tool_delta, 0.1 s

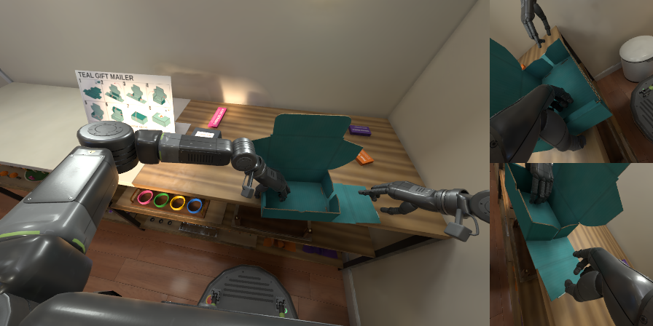R 424 501 226, -2 100 3, -54 -4 84, 40, tips 16 42 122, 24 117 119, 4 78 125, -16 79 125, -32 79 112. L 83 545 290, -7 100 0, -100 -7 5, 68, tips 16 -7 124, 21 -91 126, 4 -89 125, -12 -85 122, -28 -87 109. Base. Head 6 48. Camera 1365, 0 77 63, 100 1 0

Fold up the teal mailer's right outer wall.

R500500500500500500466t508533477i500507496m501484495r502484497l503485500 L501502510497500500499t500501500i499503500m500499500r500500500l500500500 B500500500
